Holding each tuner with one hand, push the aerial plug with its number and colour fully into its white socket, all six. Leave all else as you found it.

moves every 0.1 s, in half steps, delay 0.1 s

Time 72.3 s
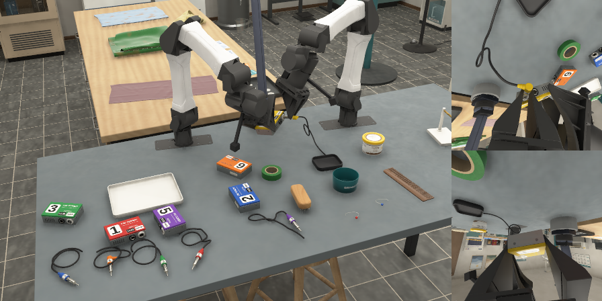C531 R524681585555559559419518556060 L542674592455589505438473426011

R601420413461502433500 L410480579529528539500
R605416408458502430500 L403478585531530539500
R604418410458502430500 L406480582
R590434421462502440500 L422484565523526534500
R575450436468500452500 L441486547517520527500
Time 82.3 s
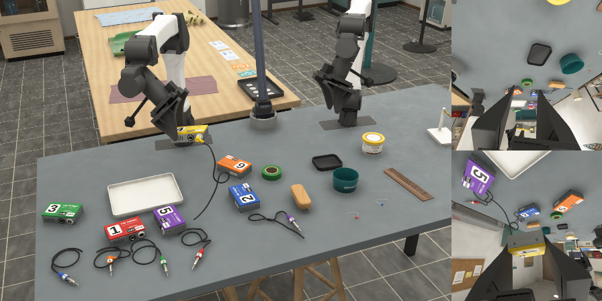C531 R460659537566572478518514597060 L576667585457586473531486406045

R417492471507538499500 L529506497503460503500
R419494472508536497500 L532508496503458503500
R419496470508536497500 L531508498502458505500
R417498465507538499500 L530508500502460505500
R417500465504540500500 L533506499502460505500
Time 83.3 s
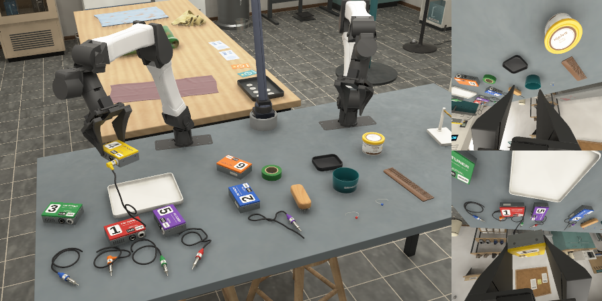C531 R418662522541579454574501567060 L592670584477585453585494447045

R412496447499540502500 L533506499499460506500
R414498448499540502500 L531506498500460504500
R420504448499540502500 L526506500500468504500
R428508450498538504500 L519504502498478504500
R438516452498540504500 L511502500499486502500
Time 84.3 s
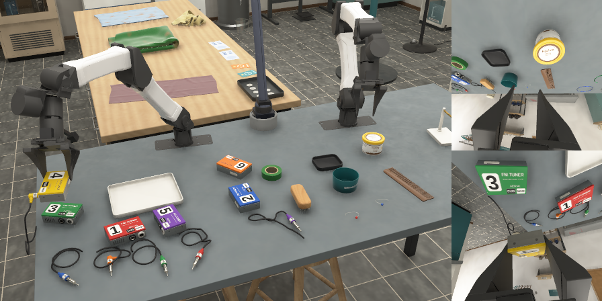C531 R387672503503583444600501506060 L601671584491584447598499482045

R489534474493538506500
R491522475491538507500
R495514476491538507500
R498512480491540507500
R502510481492540508500
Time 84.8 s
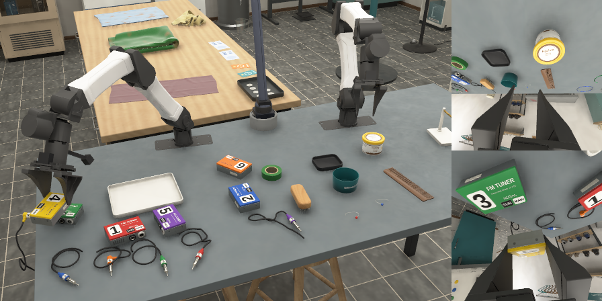C531 R385686499483583448596503474060 L601671584491584447598499482045

R504508480492540508500
R506506481492538508500
R508504482492538508500
R508496482492540508500
R507490479492540508500
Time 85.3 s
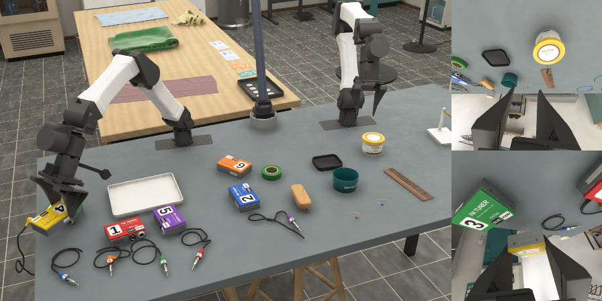C531 R388693497464583457582506444060 L601671584491584447598499482045

R505492478492540508500
R504494480495538507500
R505494483495538507500
R505492483494540508500
R505492483494540508500
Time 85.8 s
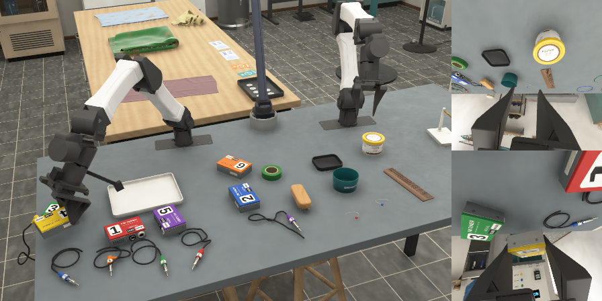C531 R390694495450582471559508420060 L601671584491584447598499482045

R503490482494540508500
R501490483494538508500
R501494483494538508500
R498506484494532508500
R496518483492524508500
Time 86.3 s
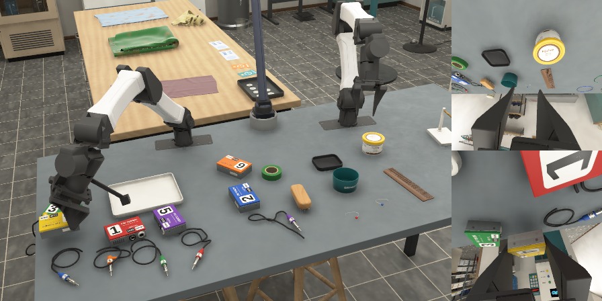C531 R393696494441580491530511405060 L601671584491584447598499482045

R495526487492514508500
R493532486
R496536494
R499532502
hold
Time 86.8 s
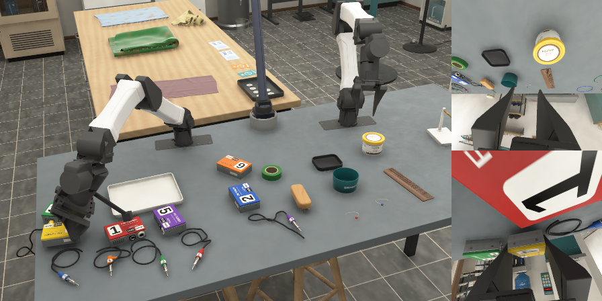C531 R393703492438579495519509402060 L601671584491584447598499482045

hold
hold
hold
hold
hold
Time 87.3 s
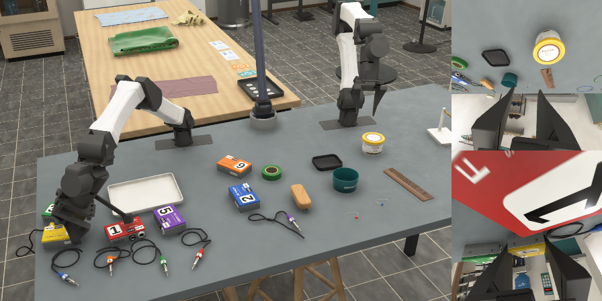C531 R393705492438578494519508402060 L601671584491584447598499482045

hold
hold
hold
hold
hold
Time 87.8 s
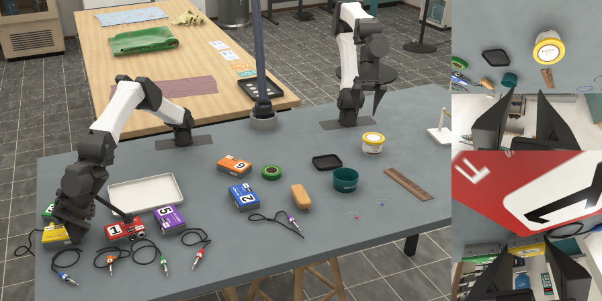C531 R393705492438578494519508402060 L601671584491584447598499482045

hold
hold
R501510498502500501515
R504510500503500499500
R510496502
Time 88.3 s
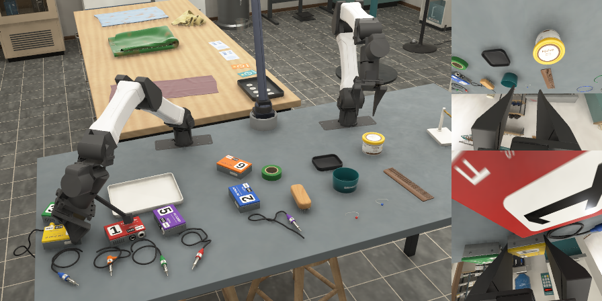C531 R393705492438579495519509402066 L601671584491584447598499482045

R519474502
R532450501499498502500
R538434499497494501500
R524438495497486501500
R503458488497476501500
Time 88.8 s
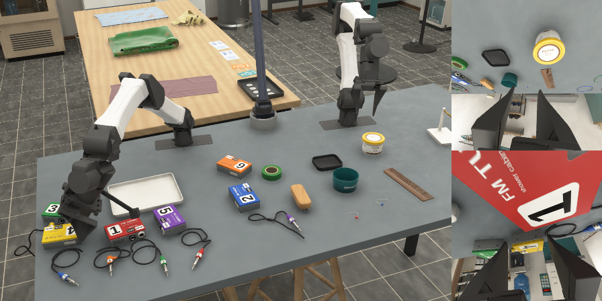C531 R399700493439579495521510403075 L601671584491584447598499482045

R490476483498468499500
R484488480499464497500
R480490481498464499500
R479492482498462499500
R479490482498462499500
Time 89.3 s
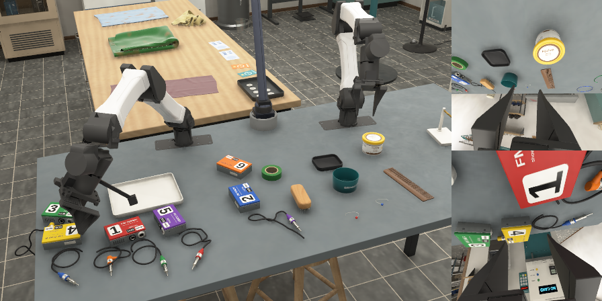C531 R397694489442579478545508411075 L601671584491584447598499482045

R479490478498462499500
R481490479498462499500
R482492477498462499500
R478492475496462498500
R478492475496462498500
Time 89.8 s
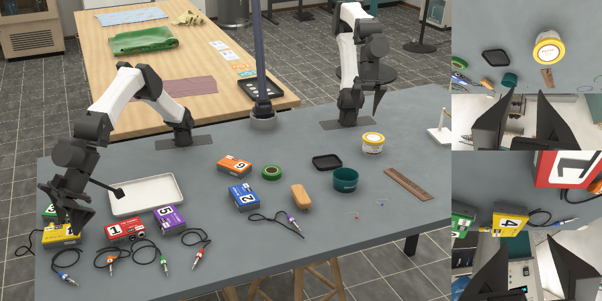C531 R392693484453579461571508430075 L601671584491584447598499482045

R480494476498462499500
R481498479499462497500
R482500481499464497500
R483498484499464497500
R487498486499472497500
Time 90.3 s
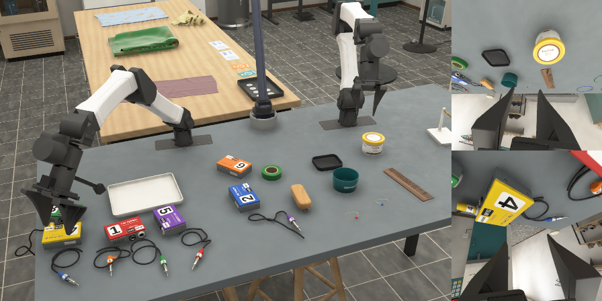C531 R388691479468579447588505454075 L601671584491584447598499482045

R489496489498480499500
R494494493497488501500
hold
R498500499
hold
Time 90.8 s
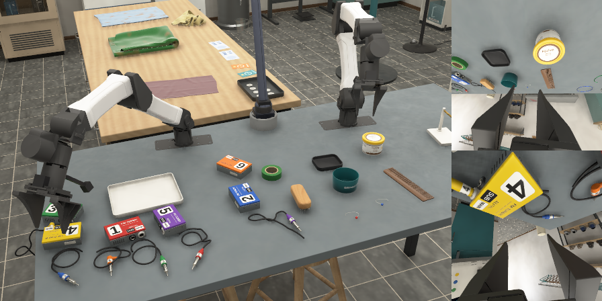C531 R385689476478578441596504471075 L601671584491584447598499482045

hold
R499522502503500499460
R498534499503498497460
R495542496503498497460
R497548488501496498478
R495552487
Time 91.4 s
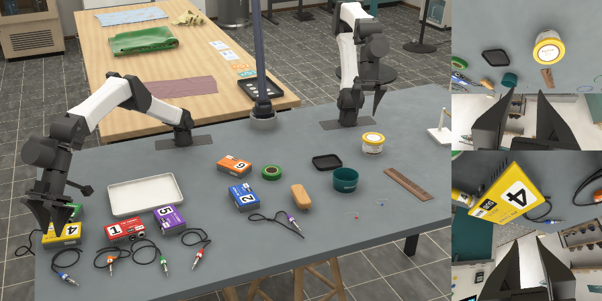C531 R386693475480579442596504472028 L601671584491584447598499482045

R496554485500496500500
R492554488
R498550488
R497542492
R496534494
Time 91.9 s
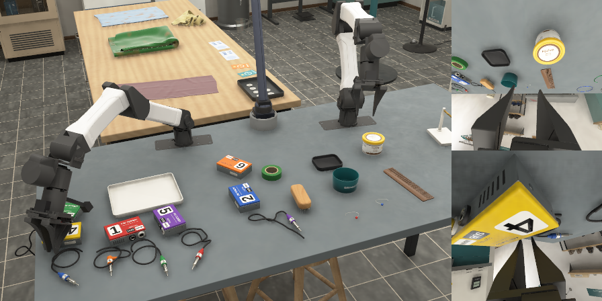C531 R385705472481579442596504474018 L601671584491584447598499482045

R498528495
R503522497
R502522501
hold
hold
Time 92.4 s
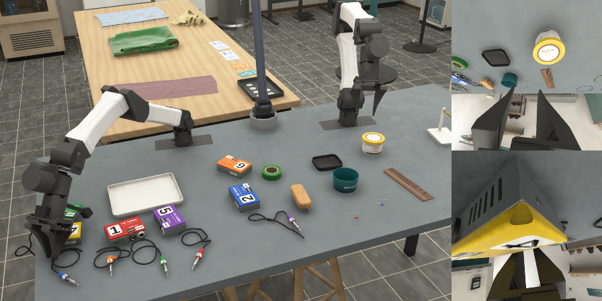C531 R384707471481578441596504474018 L601671584491584447598499482045

R502526501503498499482
hold
hold
R500526504
R498524504
R501520503
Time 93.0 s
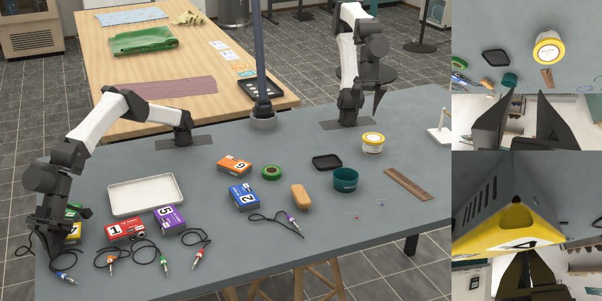C531 R384707471481578440597503474003 L601671584491584447598499482045

R503504503
R501484507503500499500
R506462507
R513438506499498502500
R515414504494498504500
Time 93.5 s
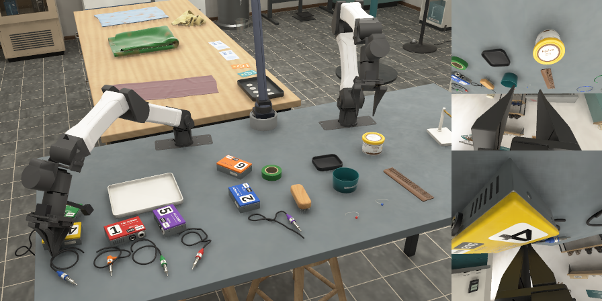C531 R386705472483580442597502475003 L601671584491584447598499482045

R524400504491496505500
R531408509492494503500
R531418513495494502500
R527434514498494499500
R521454511500496500500
